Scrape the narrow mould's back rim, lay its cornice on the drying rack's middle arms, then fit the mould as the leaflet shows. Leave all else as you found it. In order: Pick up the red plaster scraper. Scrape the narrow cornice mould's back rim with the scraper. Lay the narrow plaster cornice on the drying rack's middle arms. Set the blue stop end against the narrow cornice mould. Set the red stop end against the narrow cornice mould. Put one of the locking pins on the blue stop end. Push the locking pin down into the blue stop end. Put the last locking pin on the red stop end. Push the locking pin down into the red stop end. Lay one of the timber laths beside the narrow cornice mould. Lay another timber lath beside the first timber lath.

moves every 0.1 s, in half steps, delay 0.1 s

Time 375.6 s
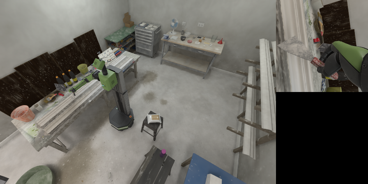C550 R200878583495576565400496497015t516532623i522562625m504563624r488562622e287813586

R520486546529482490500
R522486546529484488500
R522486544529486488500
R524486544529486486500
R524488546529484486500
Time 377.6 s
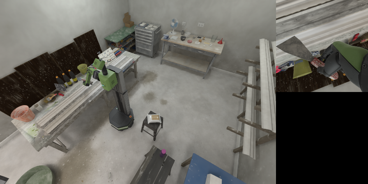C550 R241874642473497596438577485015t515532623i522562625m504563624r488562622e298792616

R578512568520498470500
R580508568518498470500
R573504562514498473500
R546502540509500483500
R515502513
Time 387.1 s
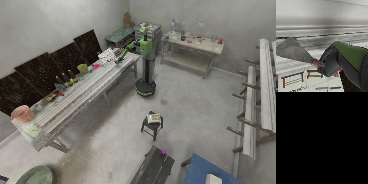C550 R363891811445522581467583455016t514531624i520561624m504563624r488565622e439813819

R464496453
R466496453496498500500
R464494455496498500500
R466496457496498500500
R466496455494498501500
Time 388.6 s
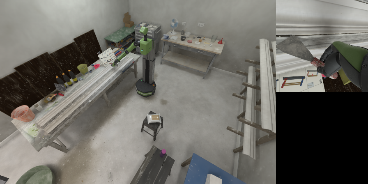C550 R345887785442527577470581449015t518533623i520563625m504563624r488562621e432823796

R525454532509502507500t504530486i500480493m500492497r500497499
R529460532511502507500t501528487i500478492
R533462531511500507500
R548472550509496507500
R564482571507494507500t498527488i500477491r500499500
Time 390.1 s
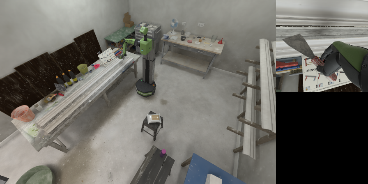C550 R383875840447508585462587468014t519534623i521565625m504563625r488561621e430781830

hold
hold
hold
Rt497528487i500480492
hold
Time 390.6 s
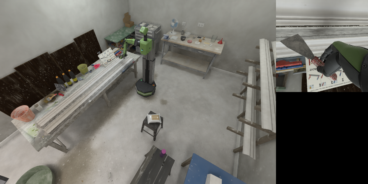C550 R384875841449506586461587470015t518534623i521564625m504563625r488562621e433783831

R502500500
hold
hold
R502500506502502500500
R517504535508508499500
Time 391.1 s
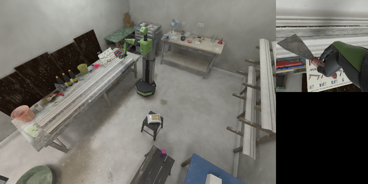C550 R384875841449506586462588471015t516533623i522563625m504563625r487563622e433783831

R534506565514514499500
R543506579514516499500
R543506579512516499500
R543508579512518499500
R543506579512518499500
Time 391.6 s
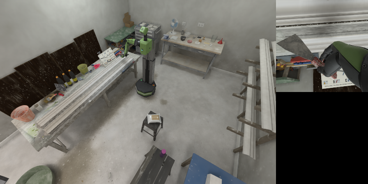C550 R394877860461497592460590486015t516533623i522563625m504563625r487563622e441787836

R543506581510516499500
R540504573508514499500
R526502544506510499500
R509500513t498528488m500491496r501495498
R502500500500500500500
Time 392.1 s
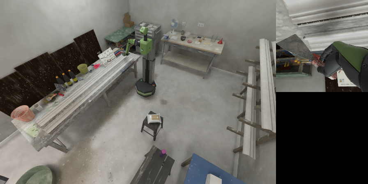C550 R403878878473490596459591498015t516533623i522563625m504563625r487563622e448791839

R500500498
hold
Rt500530487i498483493m501491496r500496499 B505500500
B513500500
B522500500
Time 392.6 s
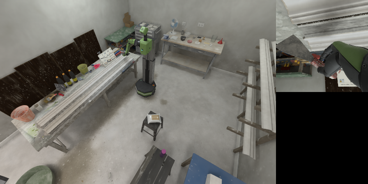C550 R403878877473490596459591498015t515532623i522562624m504563625r488563622e448791838

B531500500
B540500500
B548500500
B554500500
B559500500
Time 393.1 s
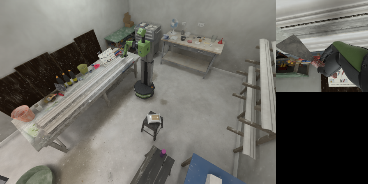C550 R392878859473490596459591498015t515532623i521562624m504563625r488563622e438791823

B563500499
B566500499
B568500500
B569500500
Rt501530487r500495499 B568500500
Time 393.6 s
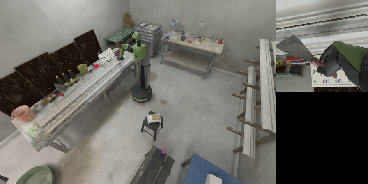C550 R372878829473490596459591498015t515532623i521562624m504563625r488563622e420791793

B566500500
B562500500
B557500499
B551500499
B545500500
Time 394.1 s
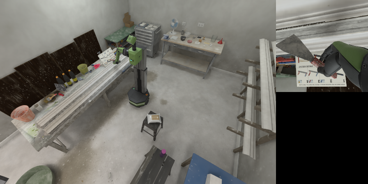C550 R354878800473490596459591498015t515532623i521562624m504563625r487563622e401791764

B537500500
B529500500
B519500500
B510500500
Rt502530487r501494498
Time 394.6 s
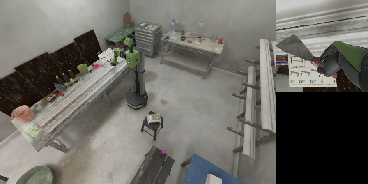C550 R345878786473490596459591498015t515532623i521562624m504563625r487563622e391791748

hold
hold
hold
hold
R497516516488500501500
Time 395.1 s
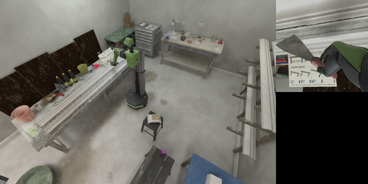C550 R345878786473490596459591498015t515532623i521562624m504563624r488563622e390791747

R493532537478502502500
R494534543474502502500
R493532539472502502500
R499532532472504504500
R502534526474506504500
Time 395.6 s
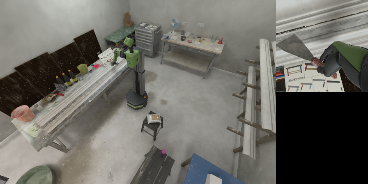C550 R343887795475509596457588480015t515532623i521562624m504563624r488563622e392792748

R501528512484504501500
R494520495494500501500
R484510471498496500500t504531486i499485494r501494498
R474502452498494500500
R467498445500492502500
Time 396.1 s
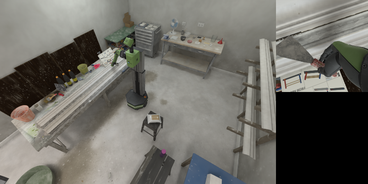C550 R342893794475519595457585471015t513531624i522560624m505563624r488565622e394796747

R467498445500492502500
R467498445498490502500
R465498443498490502500t506532486i499486495r500494498
R465496445500492502500
R467496447498492502500
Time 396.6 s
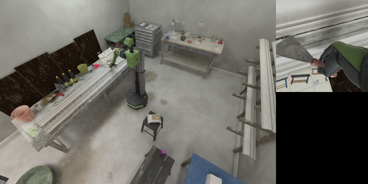C550 R333893778467520592459585467016t513531624i522560624m505563624r488565622e389796745

R467496445498492502500
R469498446498492502500
R469498446498492502500t507531487i498487495
R467496447498492502500
R467496447498492502500
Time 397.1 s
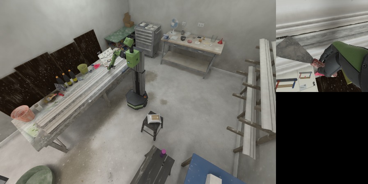C550 R325893764459520589461584463016t513531624i521560624m505563624r488565622e386797742

R467496447498492502500
R467496447498492502500
R467494447498492502500t508531487m500492497r500494498
R468494449498492502500
R468494449498492502500
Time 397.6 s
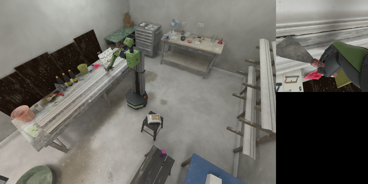C550 R317893749452521585464583459016t514531624i520560624m505563624r488565622e384801739

R468496449498494502500
R467494447498494502500
R468494449498494502500
R466494451498494502500
R466494451498494502500t509531487i500488496
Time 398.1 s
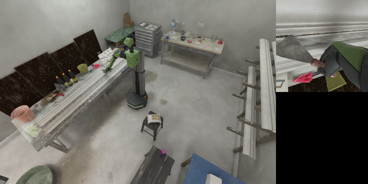C550 R309892734447522582466583456016t513531624i520560624m505563625r487565622e382807733

R468494451498494502500
R468494453498496502500
R466494453496496502500
R466494451496494502500
R468494453
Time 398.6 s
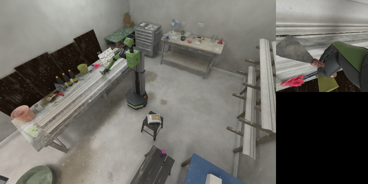C550 R300892721443523579468582453016t514531624i521560624m505563625r487565622e380813726

R466494453496496500500
R468496453496494500500t509530487r500495499
R466494453496494500500
R468494455496496500500
R468494455496494500500i499489496
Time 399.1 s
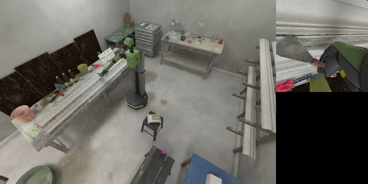C550 R292892707440525576471581449016t514531624i521560624m505563625r487565622e378819716

R468496455496494500500t509530487r501494498
R468496453494494501500
R470496456494494501500
R482496473
R493496493
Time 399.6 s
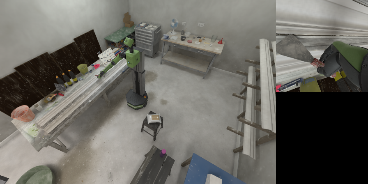C550 R284892694436528571474579445016t516531624i521561624m505563625r488564622e375823704

hold
Rt508531486i499488495
R500492504
R504468506502502506500
R509444511505504508500t508532485i500487495
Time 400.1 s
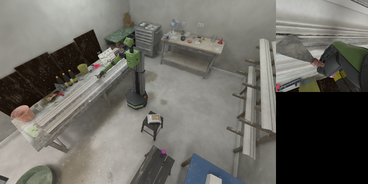C550 R284891694436528571474579445016t516531624i520561624m505563625r488564622e374823704

R516444523507504507500t507532485i500485494m500491496r500496499
R523454534509504507500t504530486i500481493
R527458534509502507500t501528487i499479493
R531460534509502507500t499527487r500497499
R542472549508502505500
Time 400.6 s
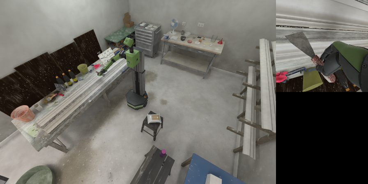C550 R289877701436519574467581451014t522535623i520565625m504562624r488560621e374815717

R550484566506500505500t498527488i500478492
R552492574
R553496576t497527488
R551500576502502500500
R549502576502504498500t496527488
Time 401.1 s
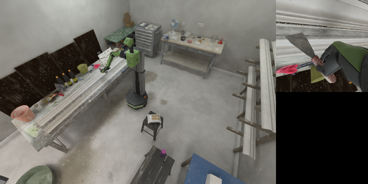C550 R303874720435514575465581454014t521535623i520565625m504562624r488559620e373796732

R547504576500508498500
R547506578502510498500
R549508578506512498500t496527488i500480492
R547508578510514497500
R549508580514516499500t495527488
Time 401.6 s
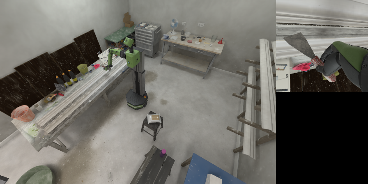C550 R315875741442513580463584460014t520534623i520564625m504562624r488560621e368780735

R544508573514516499500
R528506546510512499500
hold
hold
hold
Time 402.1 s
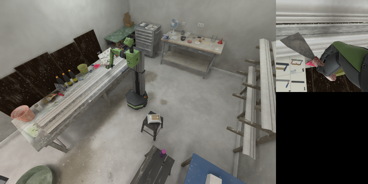C550 R323876754450506586460587470015t518533623i521563625m504562624r488561621e375783740

R502500500
Rt496528487i500482493
R511502517502504500500
R530504548510512499500
R544506571514516499500
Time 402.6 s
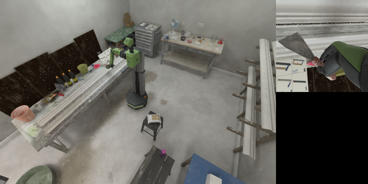C550 R324876757452505588460587473015t517533623i521563625m504563624r487562621e375784740

R549506578512516499500
R547506582512516499500t496529487r501495498
R545506581512518499500
R545506581510518499500
R545504581508516499500
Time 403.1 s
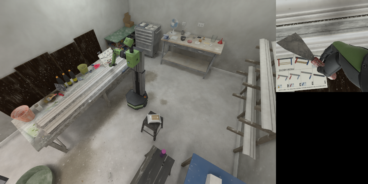C550 R337877779467495594458590490015t516533623i522563624m504563624r488563621e385788745

R535502561506512499500
R516500527
hold
hold
hold
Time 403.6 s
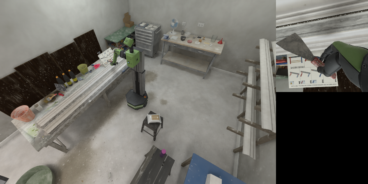C550 R343878790473491596457590496015t516533623i522563624m504563624r488563621e390791747

hold
B502500500
B509500500
B518500500
B527500499
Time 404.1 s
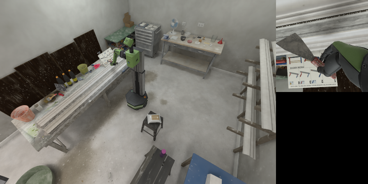C550 R342878788473492596457590496015t516533623i522562624m504563624r488563621e389791746

B535500499
B543500499
B551500500
B557500499
B561500499
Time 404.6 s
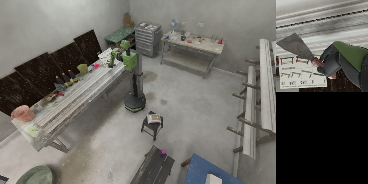C550 R330878769473492596457590496015t516533623i522562624m504563624r488563621e378791729

B565500499
B567500499
B568500499
B568500499
B567500499
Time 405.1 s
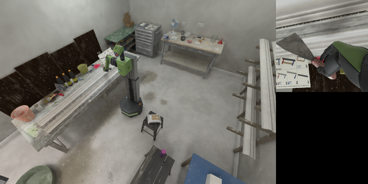C550 R310878738474491596457590496015t516533623i522562624m504563624r488563621e359791699

B564500499
B560500499
B554500499
B548500499
B541500499
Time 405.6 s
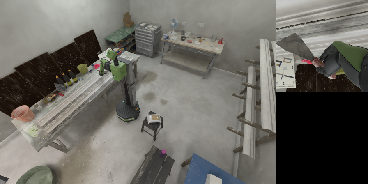C550 R293878711474491596458590497015t516533623i522562624m504563624r488563621e341791670

B533500499
B525500500
B515500500
B506500500
hold
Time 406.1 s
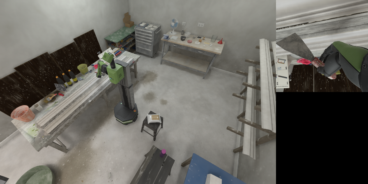C550 R285878699474491596458591497015t516533623i522562624m504563624r488563621e332791657

hold
hold
hold
R495514510488500503500
R492528525476502504500
